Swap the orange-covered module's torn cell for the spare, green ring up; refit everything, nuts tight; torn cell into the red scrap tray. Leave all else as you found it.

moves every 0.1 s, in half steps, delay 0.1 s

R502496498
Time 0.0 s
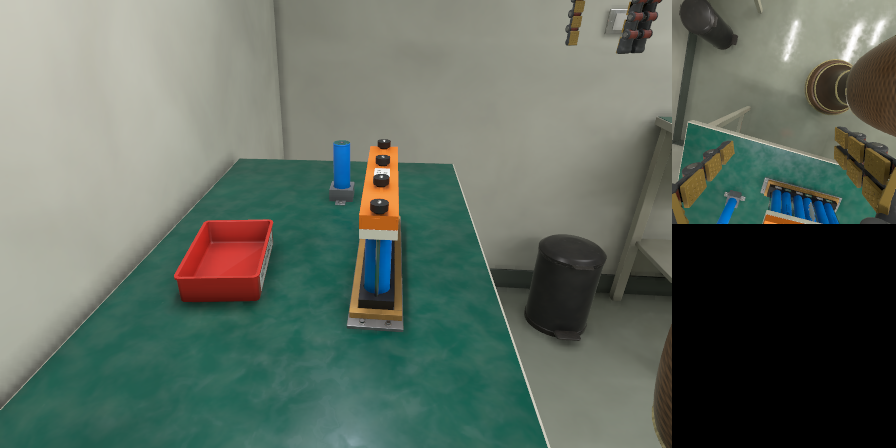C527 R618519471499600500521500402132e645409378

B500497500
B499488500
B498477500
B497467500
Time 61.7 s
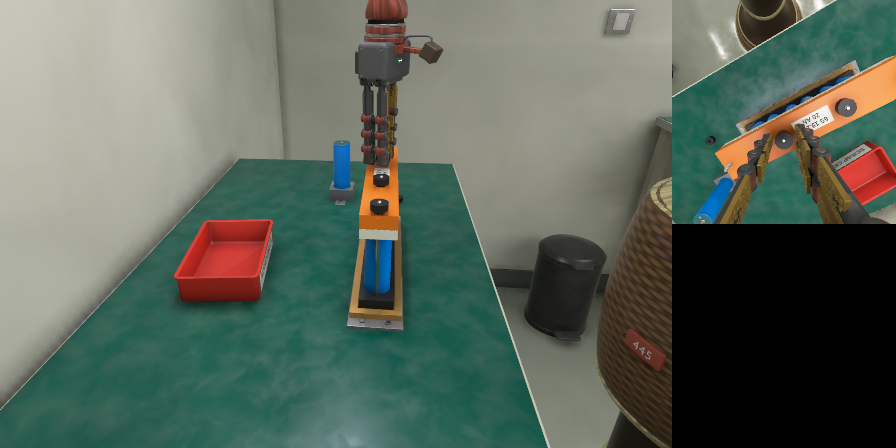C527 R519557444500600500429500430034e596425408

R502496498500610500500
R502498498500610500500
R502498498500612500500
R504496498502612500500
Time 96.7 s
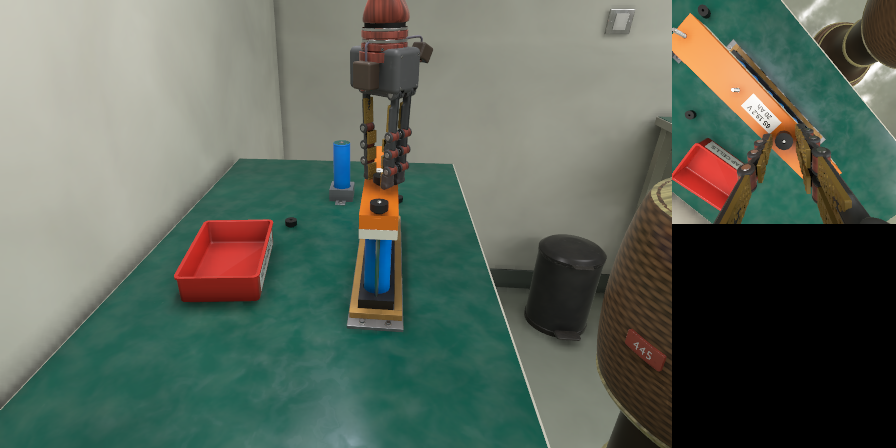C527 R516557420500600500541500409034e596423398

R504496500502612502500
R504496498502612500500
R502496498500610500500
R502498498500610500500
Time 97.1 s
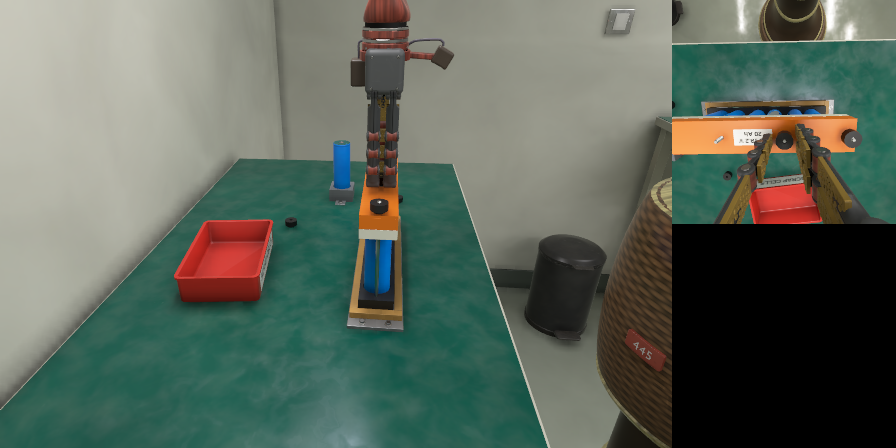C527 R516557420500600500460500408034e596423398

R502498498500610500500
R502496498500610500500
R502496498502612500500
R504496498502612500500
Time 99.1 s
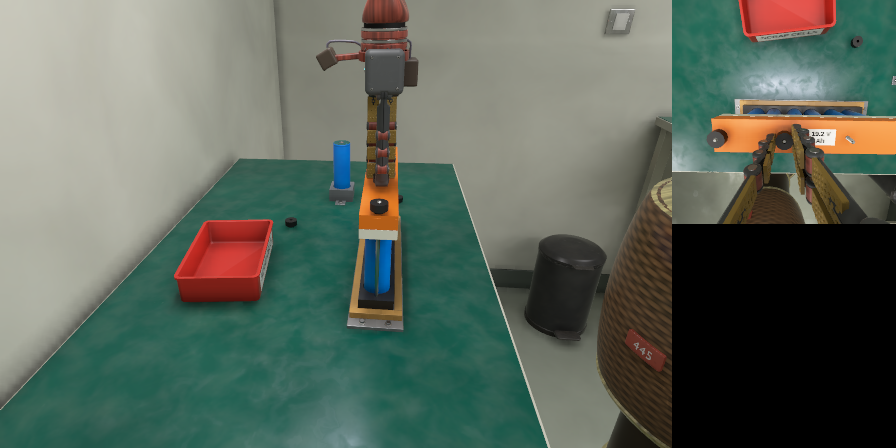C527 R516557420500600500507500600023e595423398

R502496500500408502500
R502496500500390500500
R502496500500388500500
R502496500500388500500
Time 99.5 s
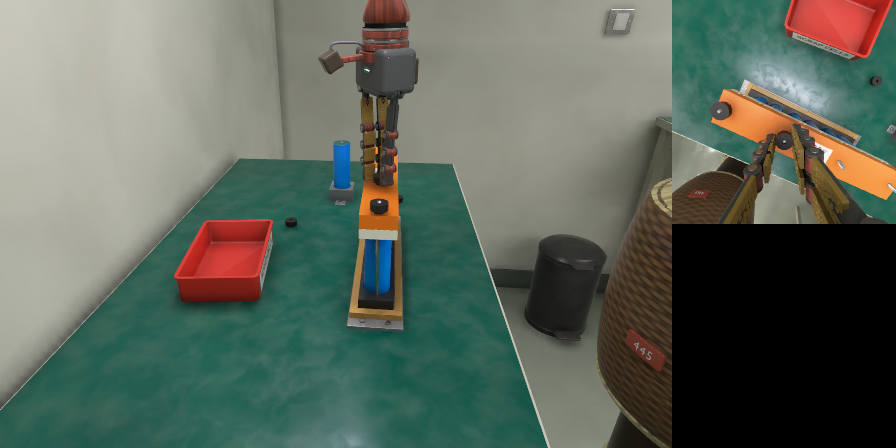C527 R516557420500600500437500577023e596423398

R502496500498388500500
R502496500498388500500
R502496500500390500500
R500496498500390500500
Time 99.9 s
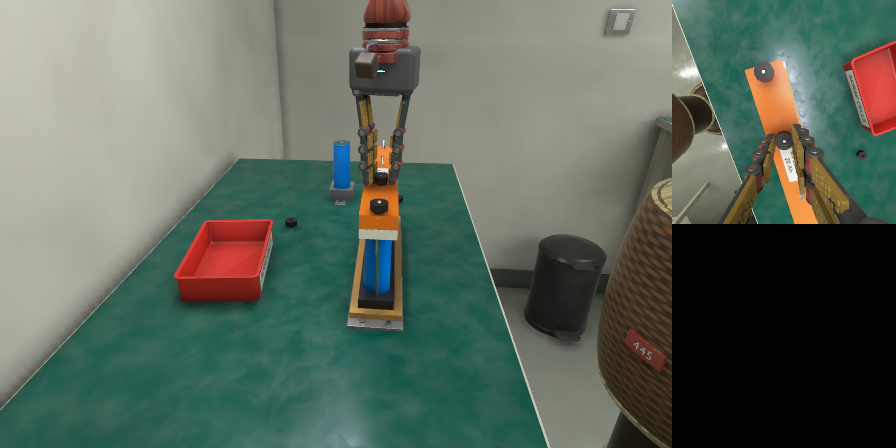C527 R516557420500600500401500515023e596423398

R500496498500388500500
R502496498500388500500
R502496498500390498500
R502496498500390498500
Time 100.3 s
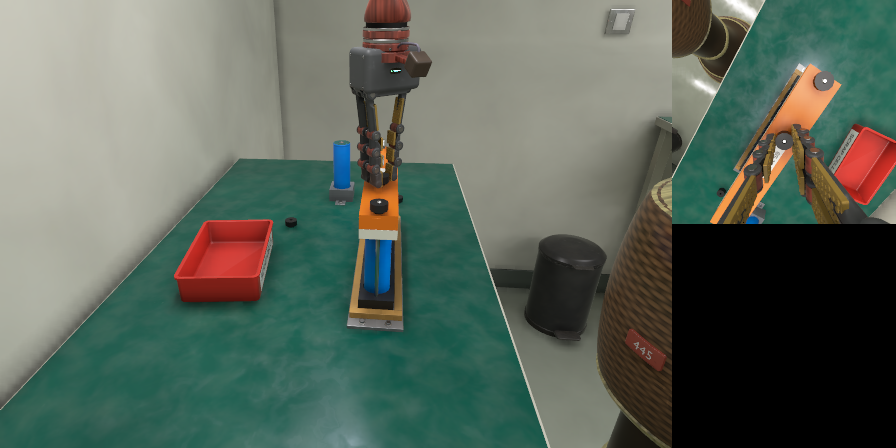C527 R516557420500600500423500437023e596423398

R502496498500388500500
R502496498500388500500
R502496498500388498500
R502496498500388498500
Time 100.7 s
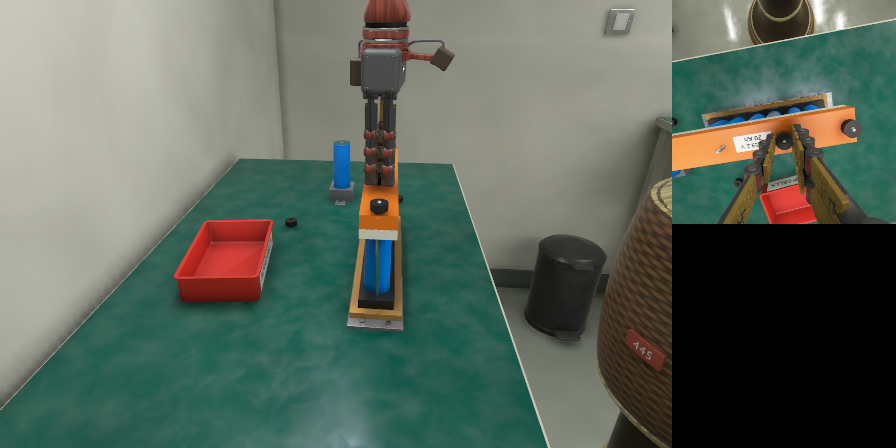C527 R516557420500600500495500400023e596423398

R502496498498390500500
R502496498498390500500
R502496498498388500500
R502496498500388500500
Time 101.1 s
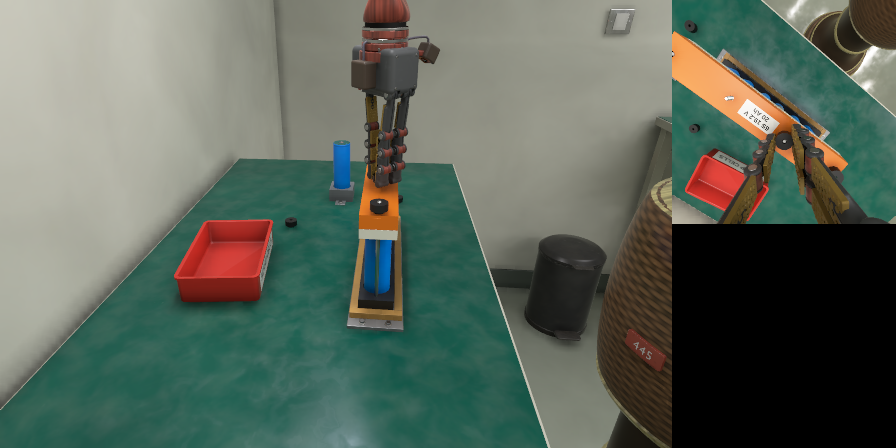C527 R516557420500600500571500430023e596423398

R502496498500390498500
R502496498500390498500
R504496498500388500500
R504496498498388500500
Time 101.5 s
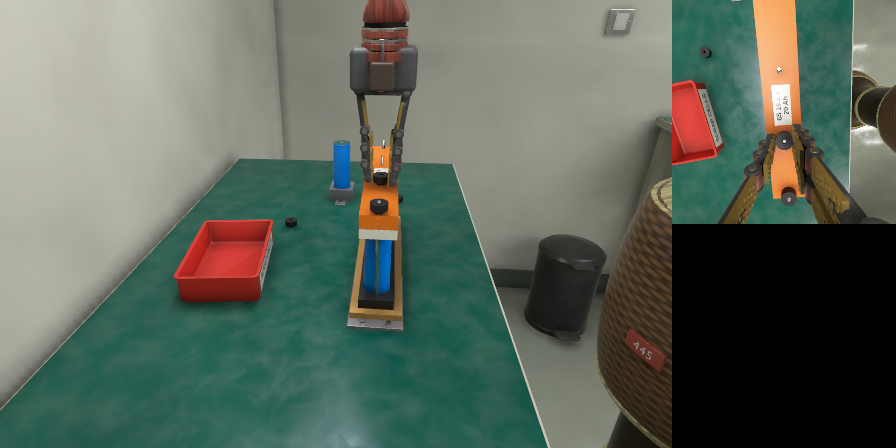C527 R516557420500600500599500516023e596423398

R504496498500390498500
R504496498500390498500
R504496498500396500511
R502496500500434500500
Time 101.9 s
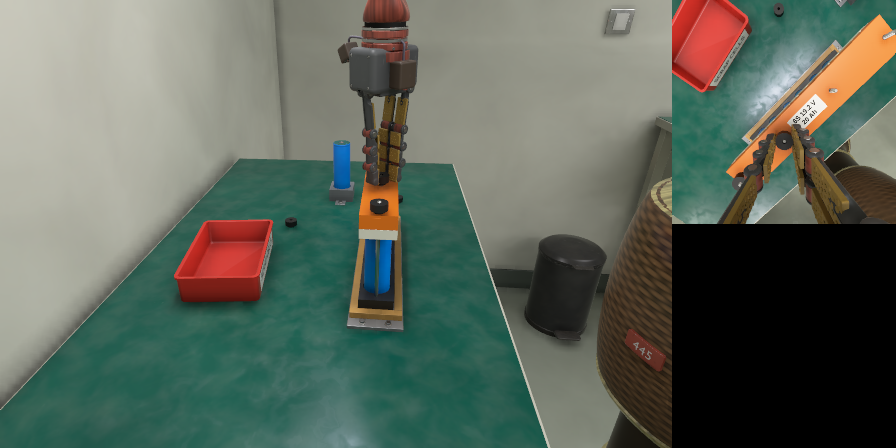C527 R516557420500600500556500583023e596423398

hold
hold
R502496500500500500500
hold
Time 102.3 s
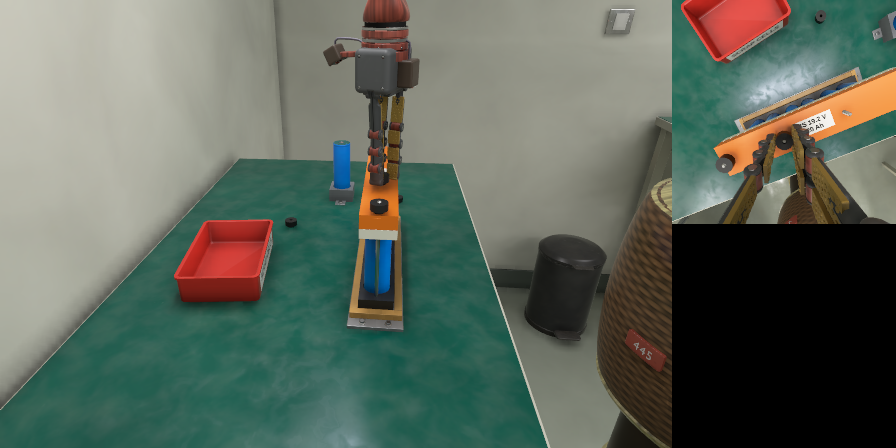C527 R516556420500600500547500588030e596423398

hold
hold
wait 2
R504496498500546500500
R504496498500592500500
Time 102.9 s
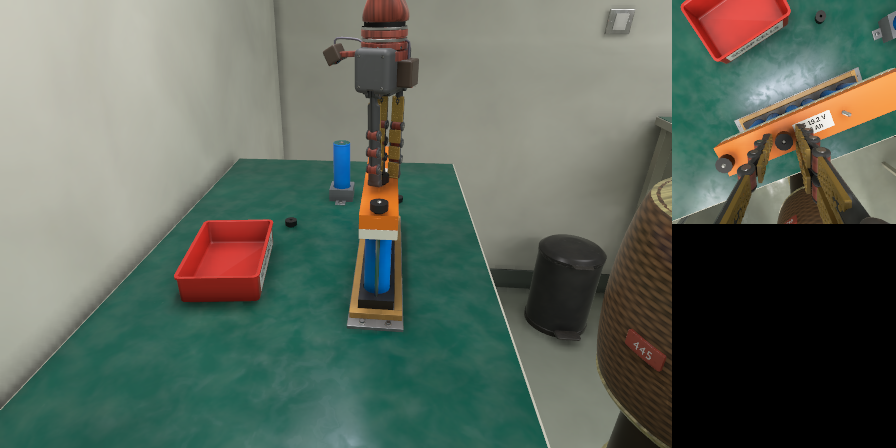C527 R516556420500600500551500586034e596423398

R502496498502610500500
R502498498502610500500
R502498498502610500500
R504496498500610500500
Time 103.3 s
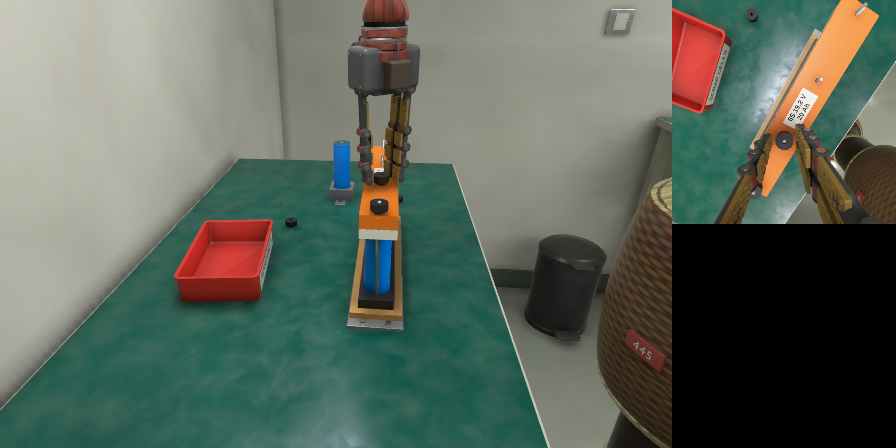C527 R516557420500600500599500512034e596423398

R504496498500610502500
R502496500502610500500
R502496498502610500500
R502496498500610500480
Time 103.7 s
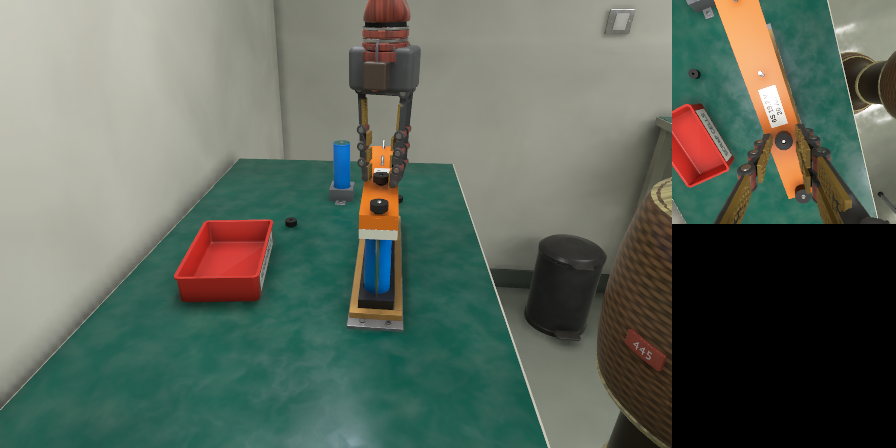C527 R516556420500600500576500435034e596423398

R504498498500610500500
R502496498502604500500
R502496498502564500500
R502496498500522500500
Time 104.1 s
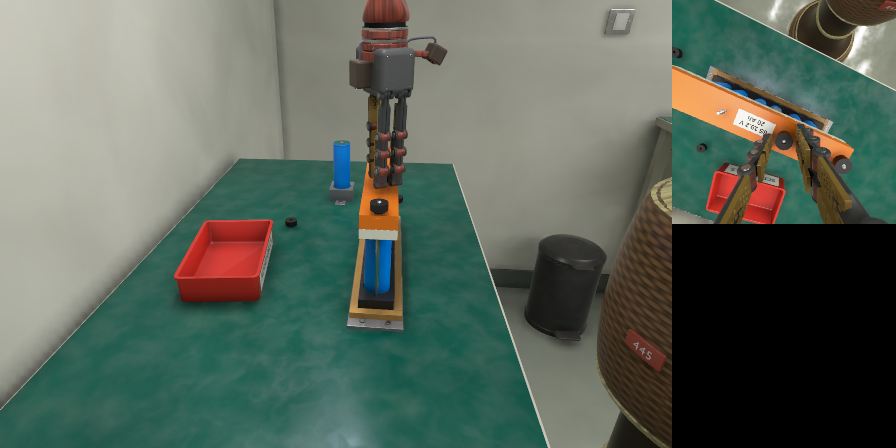C527 R516556420500600500517500401029e596423397

hold
hold
hold
hold
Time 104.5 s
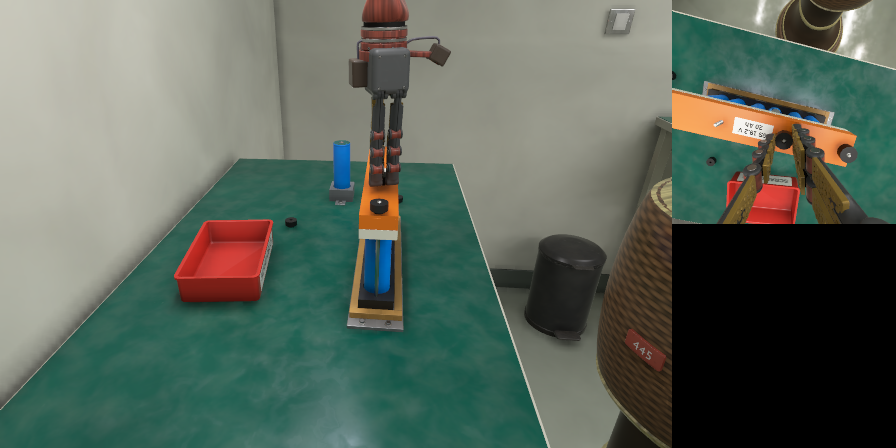C527 R516556420500600500515500401024e596423398

R504496498500454500500
R504496498500408500500
R504496498500392500500
R504496498498390500500
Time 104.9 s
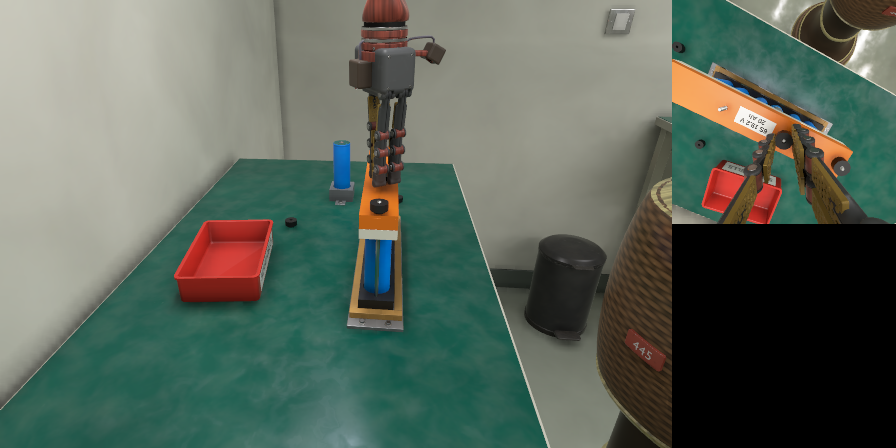C527 R516556420500600500564500423023e596423397

R502496500498390500500
R502496500500390500500
R502496500500390500500
R502496500500390500500
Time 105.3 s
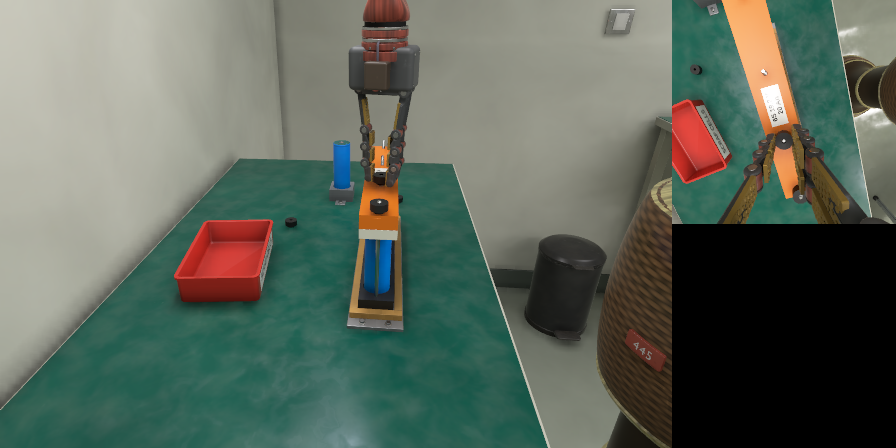C527 R516556420500600500599500485023e596423398

R502496500500390500500
R502496500500388500500
R502496498498388500500
R502496498500398500500
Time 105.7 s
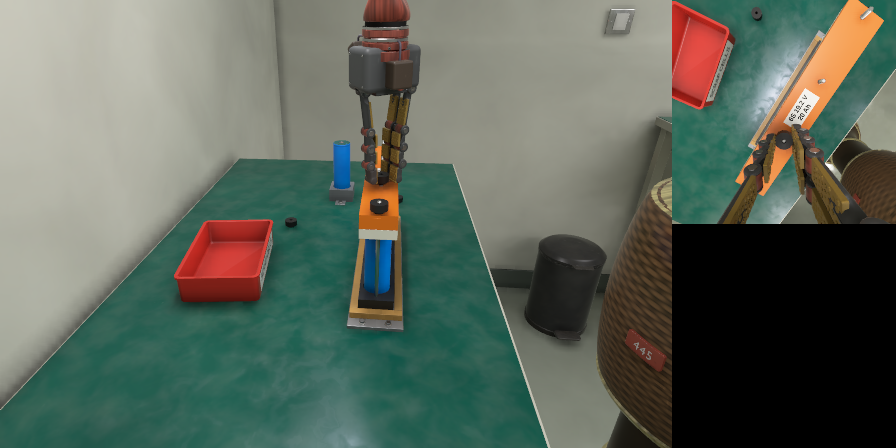C527 R516556420500600500577500564023e596423398

R502492498500436500500
R502488498
hold
R502494498500500500500
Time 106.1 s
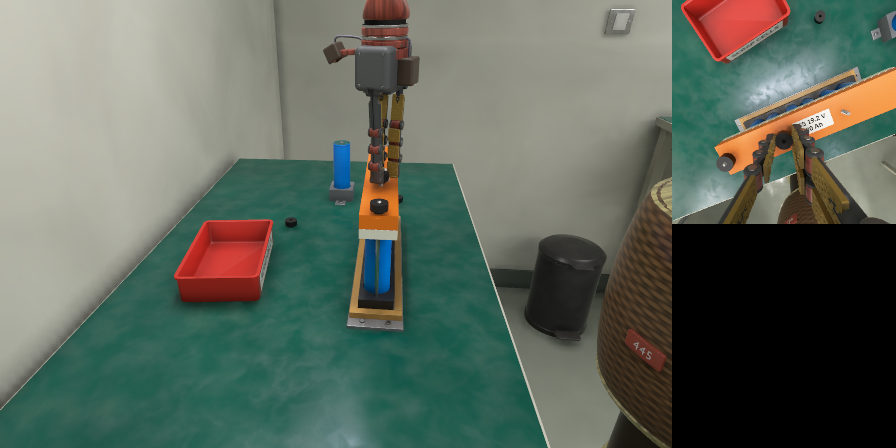C527 R516555420500600500548500588023e597423397

hold
hold
R502476498500506500500
R498456494500518502500
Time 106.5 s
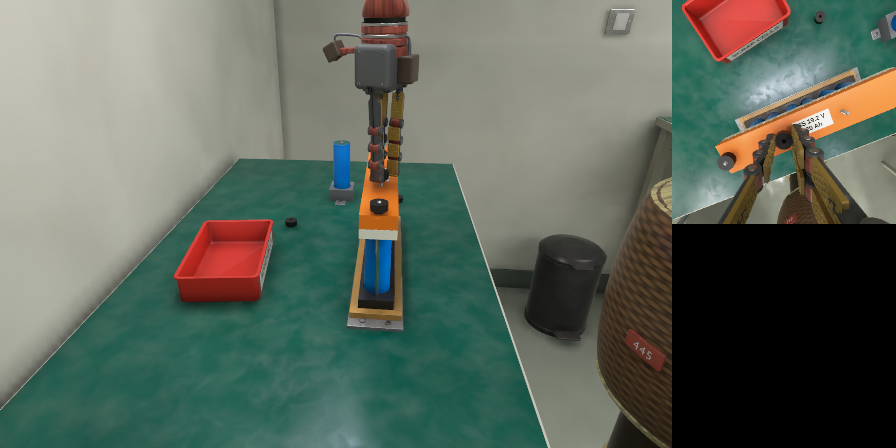C527 R516552420500600500550500586023e597422397

R479448479500538502500
R460454460500558500500
R436472443502574498500
R423492432502584500500
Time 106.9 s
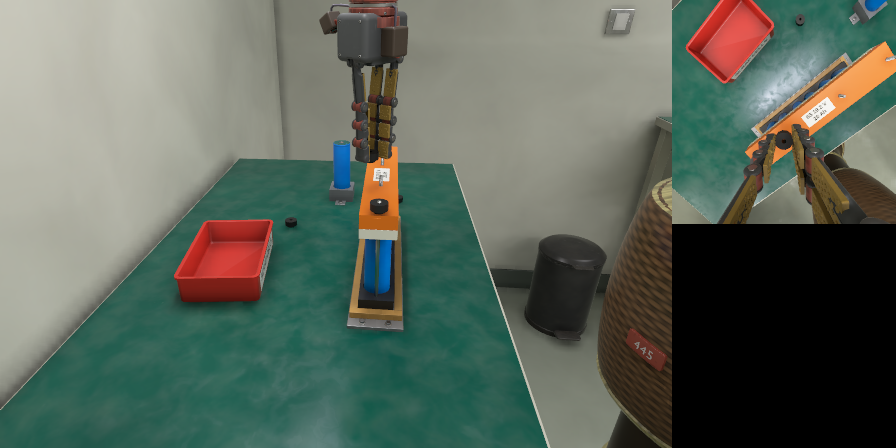C527 R505545410501600501584499554023e595422394

R419510428500588502500
R423522428500590502500
R429540435500590502500
R435556439500590504500
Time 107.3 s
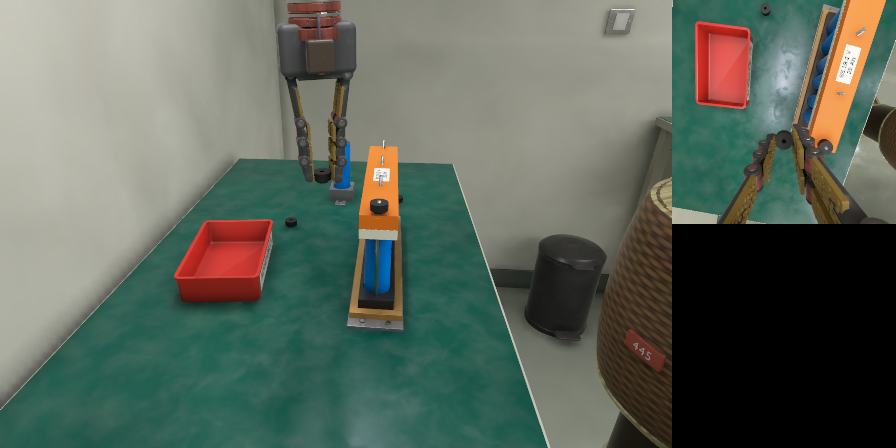C527 R490550397501600501600499498023e581430389

R444574447500590504500
R456586458500590504500
R467596469500590504500
R475600475500590504500
